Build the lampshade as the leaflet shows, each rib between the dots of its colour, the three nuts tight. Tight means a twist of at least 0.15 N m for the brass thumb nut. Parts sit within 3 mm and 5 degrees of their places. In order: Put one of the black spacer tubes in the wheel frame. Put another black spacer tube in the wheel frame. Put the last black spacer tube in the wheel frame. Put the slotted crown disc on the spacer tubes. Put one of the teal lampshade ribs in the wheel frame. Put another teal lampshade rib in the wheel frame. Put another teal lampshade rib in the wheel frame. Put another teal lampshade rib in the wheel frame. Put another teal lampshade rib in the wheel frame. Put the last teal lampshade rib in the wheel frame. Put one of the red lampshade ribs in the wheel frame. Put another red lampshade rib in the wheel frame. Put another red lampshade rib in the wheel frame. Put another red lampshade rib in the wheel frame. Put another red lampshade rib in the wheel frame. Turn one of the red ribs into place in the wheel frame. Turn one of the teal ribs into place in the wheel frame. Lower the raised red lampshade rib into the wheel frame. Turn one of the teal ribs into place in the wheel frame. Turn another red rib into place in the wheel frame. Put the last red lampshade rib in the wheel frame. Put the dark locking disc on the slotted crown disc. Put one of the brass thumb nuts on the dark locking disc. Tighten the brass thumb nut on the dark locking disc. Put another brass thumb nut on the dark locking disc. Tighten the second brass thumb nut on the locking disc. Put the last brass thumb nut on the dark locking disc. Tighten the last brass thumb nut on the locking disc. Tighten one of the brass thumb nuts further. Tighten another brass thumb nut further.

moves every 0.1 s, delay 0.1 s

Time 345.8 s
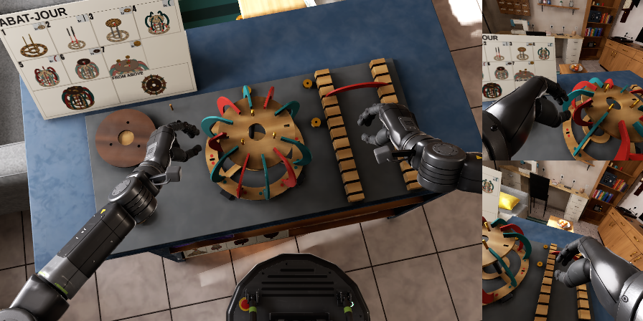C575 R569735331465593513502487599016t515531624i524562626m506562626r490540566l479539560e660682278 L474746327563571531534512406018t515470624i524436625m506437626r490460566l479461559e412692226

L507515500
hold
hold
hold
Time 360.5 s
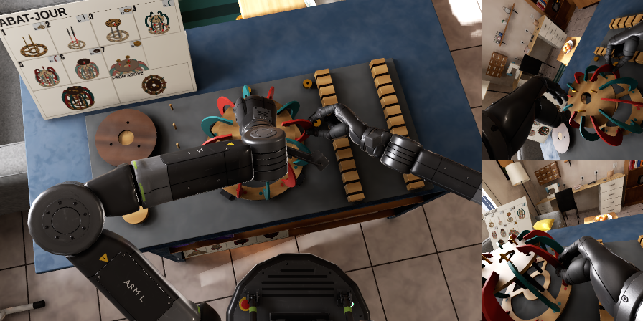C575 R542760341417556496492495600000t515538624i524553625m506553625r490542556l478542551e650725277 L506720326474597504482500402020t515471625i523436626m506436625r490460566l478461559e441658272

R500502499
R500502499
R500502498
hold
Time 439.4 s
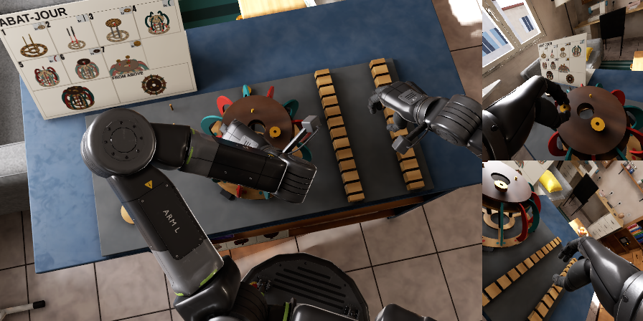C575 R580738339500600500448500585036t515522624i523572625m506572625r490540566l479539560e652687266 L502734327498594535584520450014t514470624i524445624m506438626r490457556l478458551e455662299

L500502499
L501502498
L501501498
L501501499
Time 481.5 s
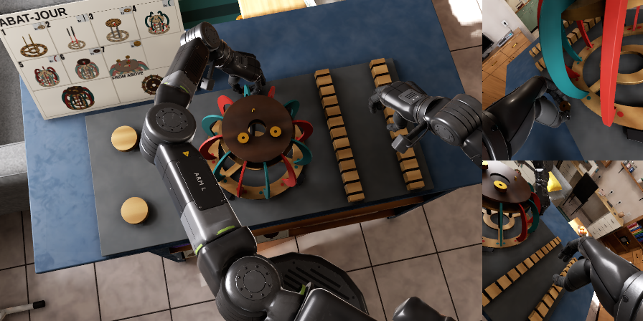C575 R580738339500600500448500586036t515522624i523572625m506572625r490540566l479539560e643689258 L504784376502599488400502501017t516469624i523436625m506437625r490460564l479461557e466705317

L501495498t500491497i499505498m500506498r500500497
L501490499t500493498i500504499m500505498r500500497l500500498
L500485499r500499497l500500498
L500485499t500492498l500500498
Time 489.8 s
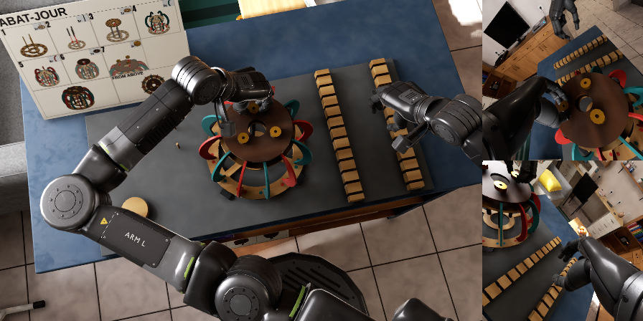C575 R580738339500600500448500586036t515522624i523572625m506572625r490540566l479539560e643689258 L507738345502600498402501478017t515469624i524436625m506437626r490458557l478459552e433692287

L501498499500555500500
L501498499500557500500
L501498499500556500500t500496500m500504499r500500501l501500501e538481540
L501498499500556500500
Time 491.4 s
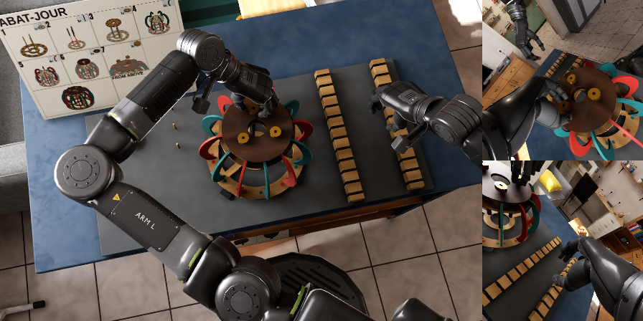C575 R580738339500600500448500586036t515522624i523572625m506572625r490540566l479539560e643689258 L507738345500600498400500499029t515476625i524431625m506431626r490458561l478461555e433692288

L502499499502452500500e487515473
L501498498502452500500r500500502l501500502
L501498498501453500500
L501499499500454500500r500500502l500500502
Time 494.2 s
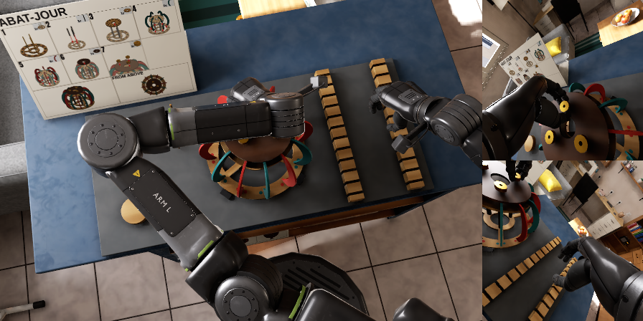C575 R580738339500600500448500586036t515522624i523572625m506572625r490540566l479539560e643689258 L508739345499600500543500410018t515471624i524437625m506438625r490460561l479460555e441686298

L501498498500555499500i499504499r500499498
L500499498500551499500l500499498
L500499499500549499500
L500499499500547499500m500504498r500499499
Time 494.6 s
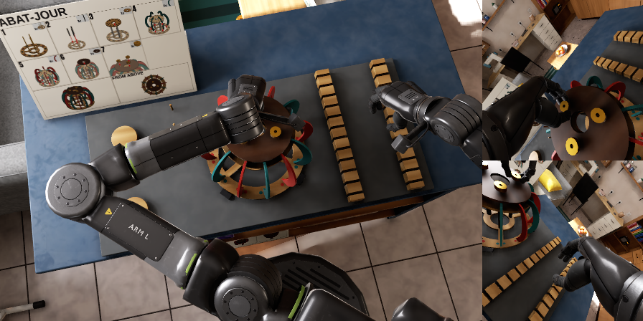C575 R580738339500600500448500586036t515522624i523572625m506572625r490540566l479539560e643689258 L508739345499600500468499405018t515470624i524437625m507438626r490459559l478459553e431696283

L500499499500547499500
L500499499500547499500
L500499499499547499500
L500499499499548499500
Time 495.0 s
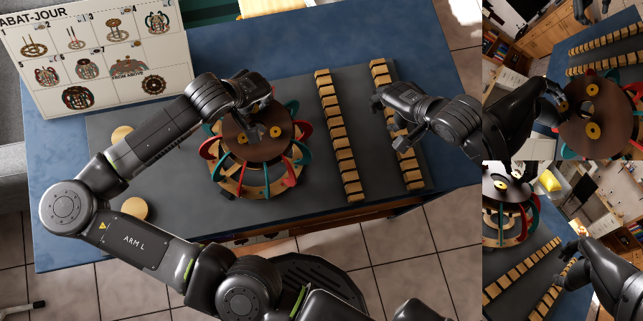C575 R580738339500600500448500586036t515522624i523572625m506572625r490540566l479539560e643689258 L508739345499600501415499447018t515470624i524437625m507438625r490458558l478459552e430695282

L500498499499551499500
L500498499499554500500
L501499499499555500500
L501498498498555500500e532480540
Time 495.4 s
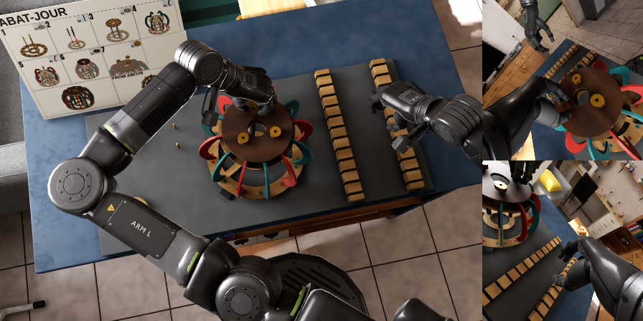C575 R580738339500600500448500586036t515522624i523572625m506572625r490540566l479539560e643689258 L508739345499600501402499518018t515470624i524437625m507438625r490458558l478459552e438689295

L501498498498556500500
L501498499499544500500e531485530
L501498498499523500500
Lt499497499i500502500m500501500
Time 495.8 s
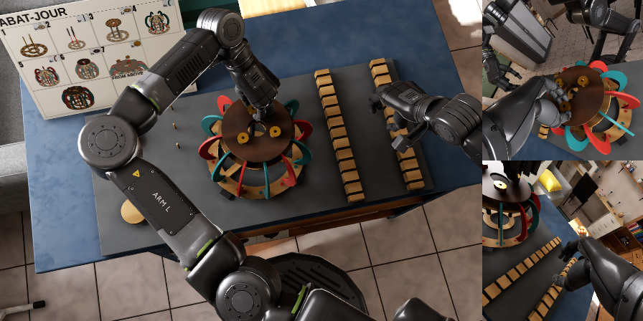C575 R580739339500600499448500586036t515522624i523572625m506572625r490540566l479539560e643689258 L508739345500600500435500576018t515471624i524437625m507439625r490458558l478459552e449684306

L500498498500501500500t500499500i500499500m500499500
L500499499500488500500t500501500m500499500
L501499499500466500500t500501500i500498500m500498500
L500498498500450500500t500502500i500498500m500497500
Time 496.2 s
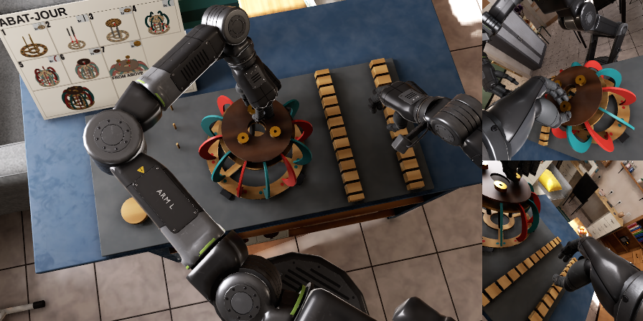C575 R580738339500600500448500586036t515522624i523572625m506572625r490540566l479539560e643689258 L508739345500600500428500569020t515472625i524436625m507437625r490458558l478459552e445685303

L499498498501445500500t500503500i500497500m500497500
L500498498501444500500t500503500i500497500m500497500
L501499498500445500500m500497500r500501502l500500501
L502499498500447499500l500501502e482518466
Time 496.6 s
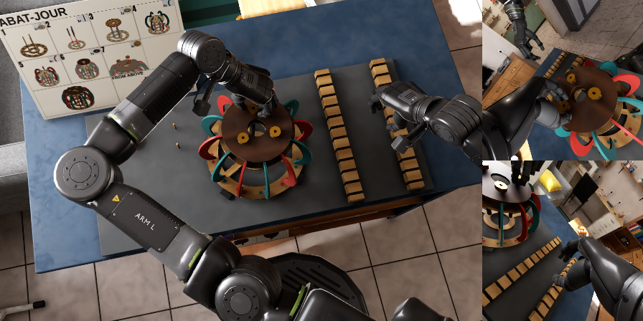C575 R579738339500600500448500586036t515522624i523572625m506572625r490540566l479539560e643689258 L507739345499600500400499498027t514475625i524433625m507433625r490458558l478459552e433693287

L502498499501450499500t501500500i500499500m500498500l501502503
L501498499501452499500r500500502l501502503
L501499499501454500500l501501503
L501499499500455500500r500500502e500500500
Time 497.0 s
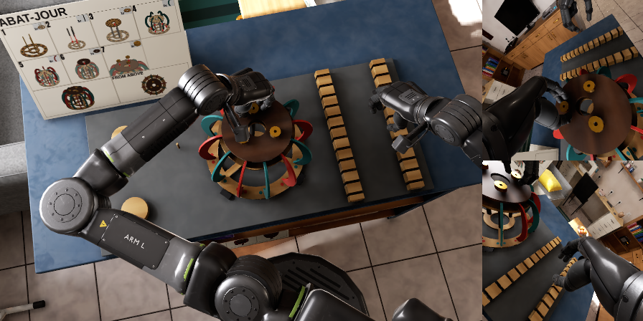C575 R580738339500600500448500586036t515522624i523572625m506572625r490540566l479539560e643689258 L507739345500600500426500433029t515476625i524432625m507431625r490459561l479461556e429696280

L501498499500454500500r500500502l500500502
L501498500500453500500r500500502l500500502
L501499500500451500500r500500502
L501499500500447501500r500500502l500500501
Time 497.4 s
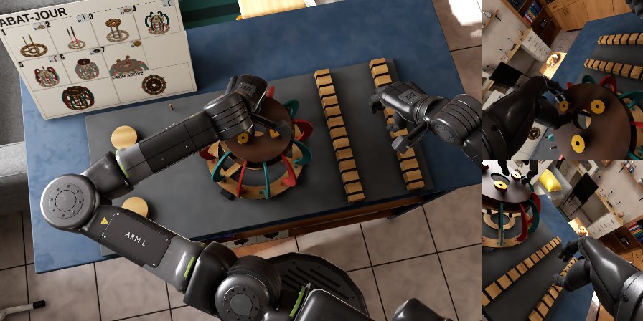C575 R580738339500600500448500586036t515522624i523572625m506572625r490540566l479539560e643689258 L508739345500600500483500401029t515476625i524432625m507431625r490459563l479461558e433693287

L501499500500444501500r500500502l500500501
L501499499500444501500e541476547
L501499499500444501500
L500498499500444501500e543480536
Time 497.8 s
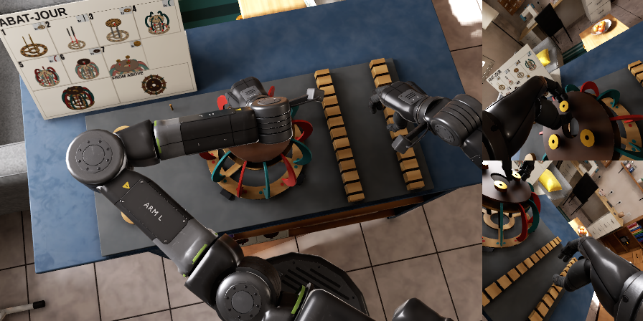C575 R580738339500600500448500586036t515522624i523572625m506572625r490540566l479539560e643689258 L508739345501600501558500419029t515476625i524432625m507431625r490459566l479461559e448684306

L500500498499443501500t500496500i500504500m500504500
L500498499499443501500t500494500i500505500m500505500e535486523
L501498498499450501500i500505500m500505500e529483516
L500498498499470501500t500495500i500505500m500505500
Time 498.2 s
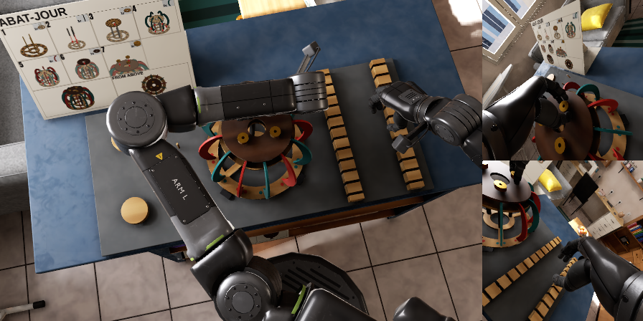C575 R580738339500600500448500586036t515522624i523572625m506572625r490540566l479539560e643689258 L508739345500600501599500485021t515471625i524436625m507435625r490459566l479461559e463677316

L500498498499489500500t500501500i500503500m499500500
Lt501496499i499502499m500502499
Lt501492497i499503498m500503498r500500497l501499498
L501499498500507500500t501495498i499501499m500502499
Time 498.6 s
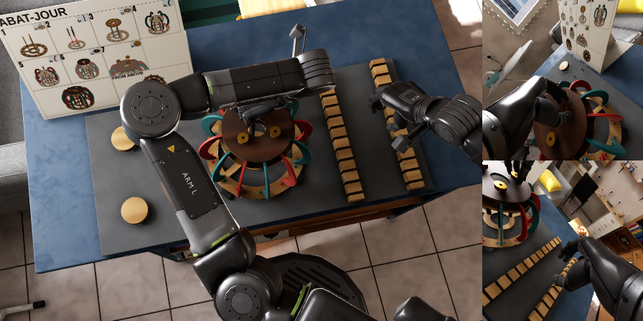C575 R580738339500600500448500586036t515522624i523572625m506572625r490540566l479539560e643689258 L508739345500600500600500503019t515471625i524437625m506436625r490459566l479461559e464677316

L501499498500527500500t501494499i499502500m500502500l501500497
L500499498500546500500i499504499r500500497l500500498e477503486
L500498498500554500500l500500498
L500499499500556500500t499494499m500503499r499499498l500499498
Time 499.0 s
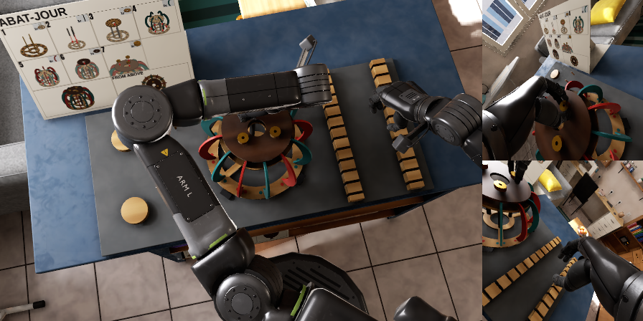C575 R580738339500600500448500586036t515522624i523572625m506572625r490540566l479539560e643689258 L508739345500600500591500459018t516470624i524436625m506437625r491459562l479461556e456678311

L500499499500556500500t499493498r499499498l500499498
L501499499501556500500t499492498r500499498
L501499498501556500500r500499498l500499498
L501499498500556500500r500499498
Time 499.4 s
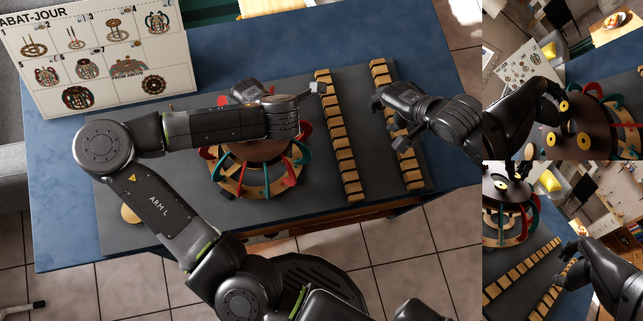C575 R580738339500600500448500586036t515522624i523572625m506572625r490540566l479539560e643689258 L508739345499600500533500406018t515470624i524437625m506437625r490458559l479460554e439688296

L501499499500552499500
L501499499500550499500
L500499499500548499500
L500499499500546500500
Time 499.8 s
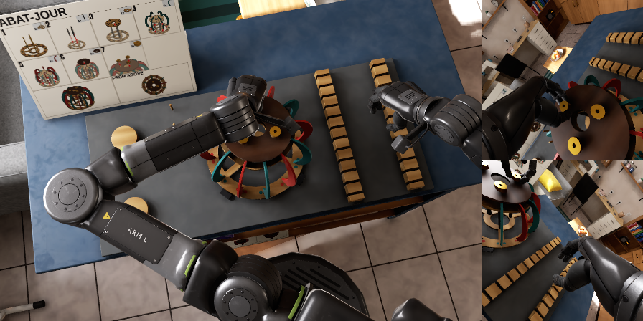C575 R580738339500600500448500586036t515522624i523572625m506572625r490540566l479539560e643689258 L508739345499600500460499408018t515470624i524437625m506437625r490458558l478459553e430696281

L501499499501545500500
L501499499501546500500
L501499499500547500500
L501499499500550500500
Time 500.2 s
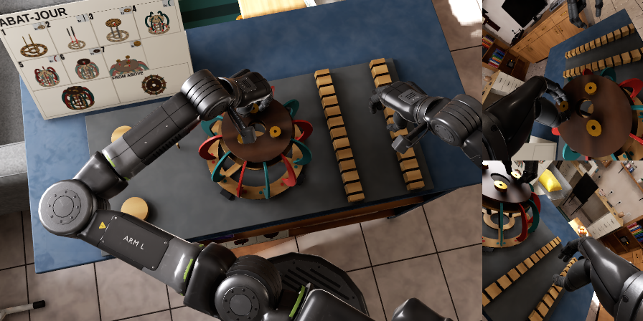C575 R580738339500600500448500586036t515522624i523572625m506572625r490540566l479539560e643689258 L507739345499600500412499452018t515470625i524437625m506437625r490458558l478459553e431695283

L501499499500553500500
L501499499500555500500
L501498499499555500500
L501498499499556500500e533480539
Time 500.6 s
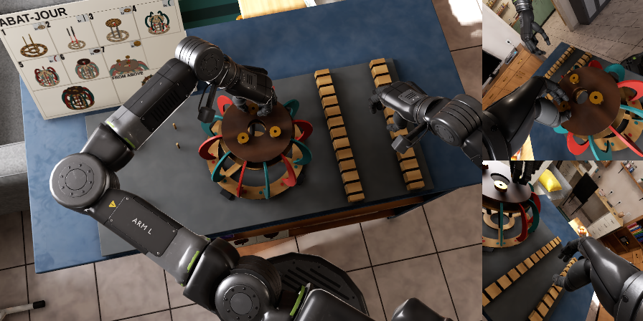C575 R580738339500600500448500586036t515522624i523572625m506572625r490540566l479539560e643689258 L507739345500600501403499525018t515470625i524437625m506437625r490458558l478459553e439689296

L501498499500554500500
L501498498500537500500
L501499498500516501500t499494498i500504499m500502499
L500499498500504501500t499498500i500501500m500501500
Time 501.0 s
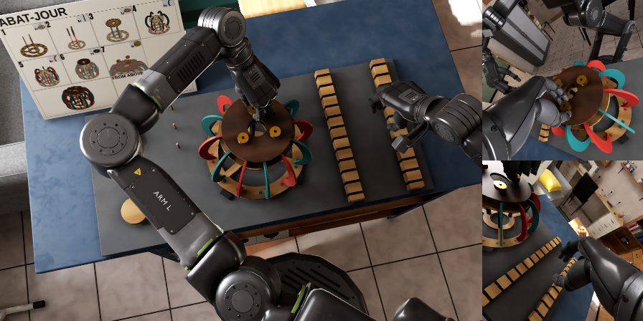C575 R580738339500600499448500586036t515522624i523572625m506572625r490540566l479539560e643689258 L508739345501600500434500575018t516470625i524437625m506438625r490458558l478459553e448684306

L500499497500498501500t500501500i500499500m500499500
L500499498500480501500t500501500m500498500
L500499498500459501500t500501500i500498500m500497500
L500499498500447500500t500501500i500497500m500497500
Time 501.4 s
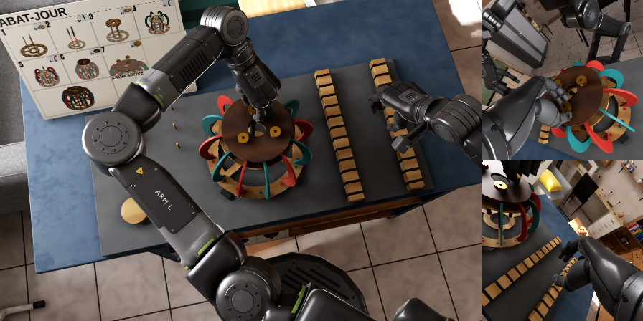C575 R580738339500600500448500586036t515522624i523572625m506572625r490540566l479539560e643689258 L508739345499600500423500564021t516472625i524436625m506436625r490458558l478459553e444686301

L500499497501444500500t500504500i500496500m500496500
L500498498501444500500e473520459
L501498499501446499500r500501502l500501502e479522463
L501498499501449499500m500499500r500502504l500501504
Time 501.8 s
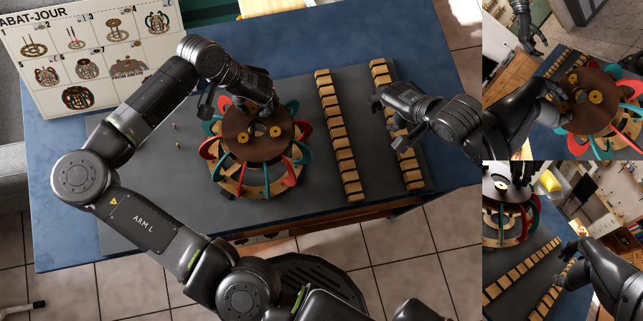C575 R580738339500600500448500586036t515522624i523572625m506572625r490540566l479539560e643690258 L507739345499600500401499490029t515476625i524432625m506432625r490458558l478459553e432694286

L501498499501451499500t500499500r500501503
L501499498500453500500r500500502l500500503e494507485
L501499498500454500500r500500502
L501498500501454500500l500500502
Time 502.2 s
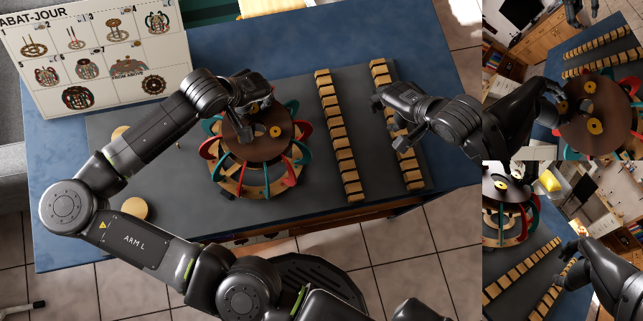C575 R580738339500600500448500586036t515522624i523572625m506572625r490540566l479539560e643689258 L507739345499600500424499435029t515475625i524431625m506431625r490459561l478460557e430696280

L501500499500453500500r500500502
L501498500500452500500r500500502l501500501
L501498500500450500500r500500502
L501499500500446501500r500500502l501501501
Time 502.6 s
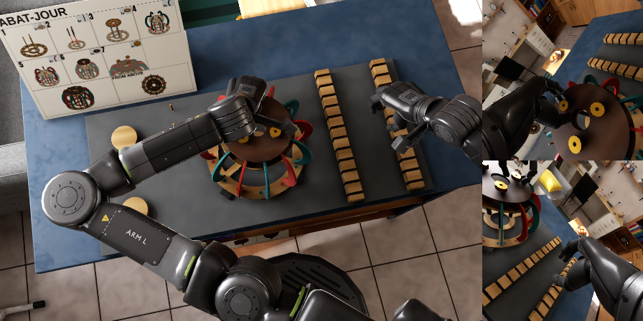C575 R580738339500600500448500586036t515522624i523572625m506572625r490540566l479539560e643689258 L508739345500600500490500400029t515475625i524431625m506431625r490459564l478460559e434692289

L501499500500444501500
L501499500500443501500r500501501e542477546
L501499499500443501500
L500498499500443502500t500498499
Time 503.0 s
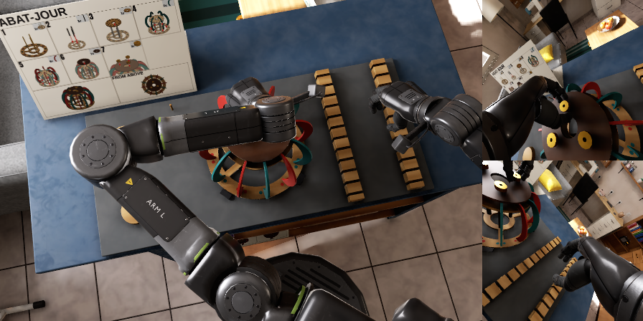C575 R580738339500600500448500586036t515522624i523572625m506572625r490540566l479539560e643689258 L508739345501600501565500424029t515475625i524431625m506431625r490460566l479461560e450683307

L500499498499444501500t500493499i500505500m500505500e539485527
L500499498498444500500t500494500e534482520
L500497498499458500500i500505500m500505500e524484512
L500498498499479501500t500502500i500505500m500501500
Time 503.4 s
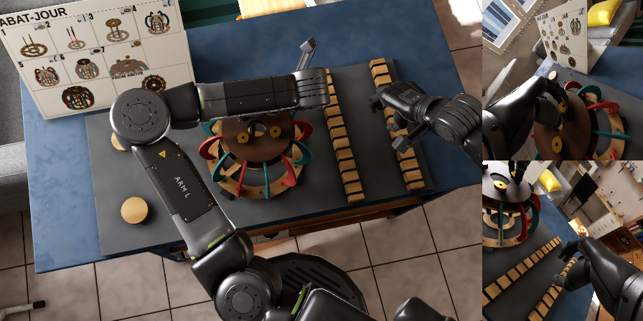C575 R580738339500600500448500586036t515522624i523572625m506572625r490540566l479539560e643689258 L508739345500600501600500493020t515471625i524436625m506435625r490460566l479461560e463677316

L500498498t500498500i499500500
Lt501493498i499501499m500502499r500500499l500500499
Lr500500497l500500497
L501499498500514500500i500502499m500502499
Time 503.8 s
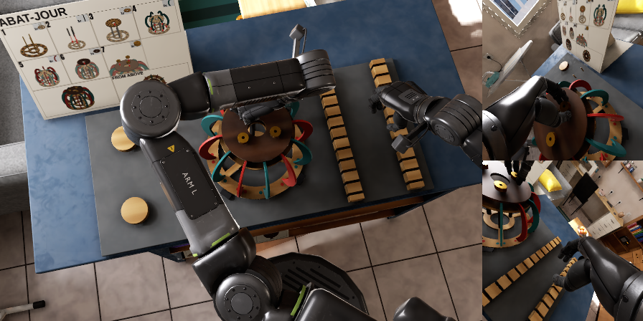C575 R580738339500600500448500586036t515522624i523572625m506572625r490540566l479539560e643689258 L508739345500600500600500502019t515470625i524436625m506437625r490460565l479461559e464676316

L500499499500536500500t500495499r500500497l500500498
L499498499500550500500r500499498l500499498
L500498498500555500500t500495499i499503500m500502500r500499498e466508477
L500499498500556500500t500493499r500499498l500499498
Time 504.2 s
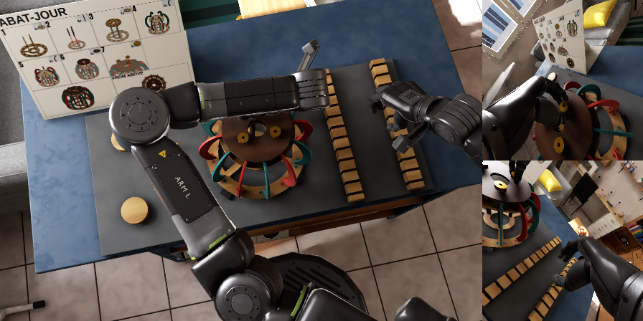C575 R580738339500600500448500586036t515522624i523572625m506572625r490540566l479539560e643689258 L508739345500600500587500451019t515470625i524436625m506437625r490460562l478460556e454679310

L500499499500556500500t499493498i500503499m500503499r500499498
L500499499500556500500t499492498i500504499r500499498l500499498
L500499498500556500500r500499498
L501499498501554499500
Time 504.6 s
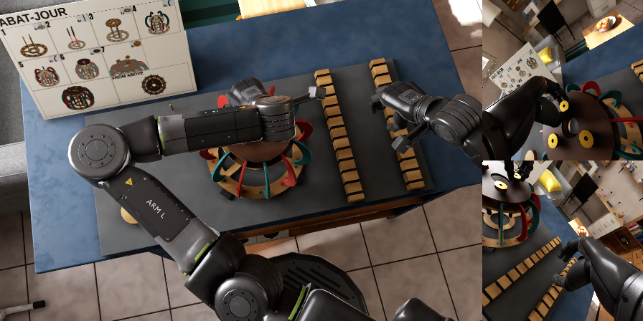C575 R580738339500600500448500586036t515522624i523572625m506572625r490540566l479539560e643689258 L508739345499600499525499403018t516470625i524437625m506437625r490458559l478459554e437689294

L501499499501551499500r499499498l501500499
L500499499500548499500
L501499499500547499500
L501499499500546499500
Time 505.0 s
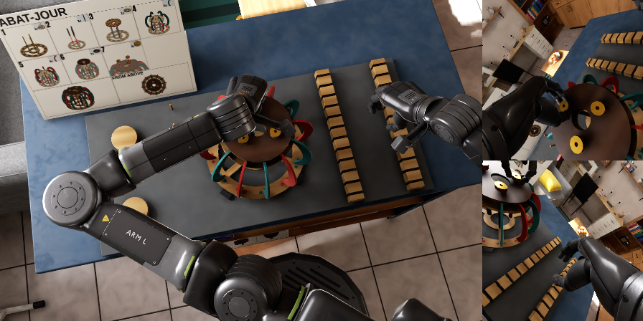C575 R580738339500600500448500586036t515522624i523572625m506572625r490540566l479539560e643689258 L508739345499600500454499411017t515469624i524437625m506437625r490458557l479459552e430697281

L501499499500545499500
L501499499500546500500
L501498499500548500500
L501498499500550500500
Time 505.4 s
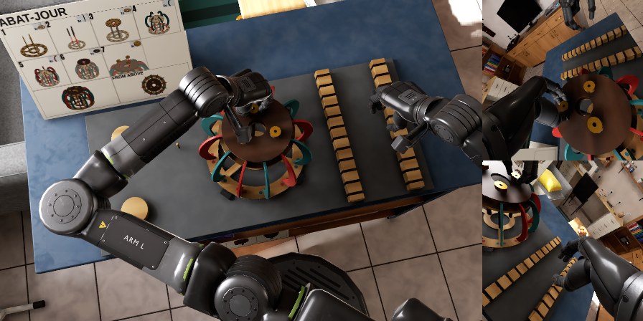C575 R580738339500600500448500586036t515522624i523572625m506572625r490540566l479539560e643689258 L507739345499600500409499458017t515469624i524437625m506437625r490458557l479459552e431695284

L501499499500553500500
L501499499500555500500
L501498499500557500500
L501498499500556500500e535480539
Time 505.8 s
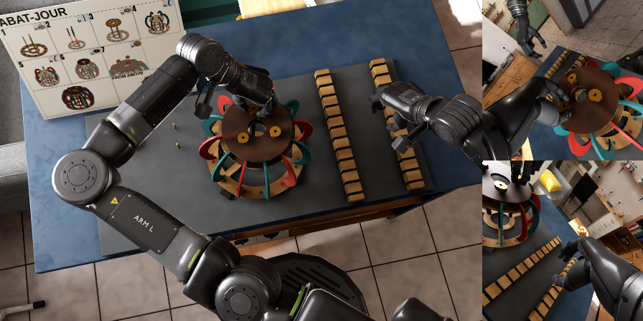C575 R580738339500600500448500586036t515522624i523572625m506572625r490540566l479539560e643689258 L507739345500600501406499533017t515469624i524437625m506437625r490458557l479459552e441688298

L501498498499548500500
L501498498500528501500
Lt499496499i499502500m500502500
Lt500499500i500501500m500501500
